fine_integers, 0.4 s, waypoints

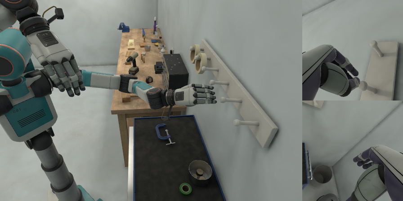R 448 54 711, 0 0 -100, 100 0 0, 93, tips 15 -10 122, 21 103 119, 4 105 123, -13 105 119, -28 101 98. L 710 437 552, 70 70 -12, -56 44 -70, 0, tips 15 -43 122, 21 -59 122, 4 -51 123, -13 -52 120, -28 -71 108. Camera 920 -143 988, -53 60 -60, 76 66 -1
44784,5364,71133,22225,22202,10,9310,1482,-971,12204,2128,10338,11906,393,10507,12291,-1256,10536,11947,-2838,10149,9843,71047,43681,55242,-11947,11991,-11,0,1523,-4317,12165,2055,-5932,12192,351,-5146,12298,-1252,-5160,11969,-2789,-7072,10768

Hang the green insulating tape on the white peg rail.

44858,5385,65267,22233,22212,3,9310,1481,-970,12204,2128,10337,11907,393,10506,12291,-1256,10535,11947,-2838,10148,9844,71121,43558,49252,-11950,11997,0,0,1529,-4420,12223,2132,-5472,12103,379,-5083,12280,-1255,-5112,11967,-2707,-6049,10772
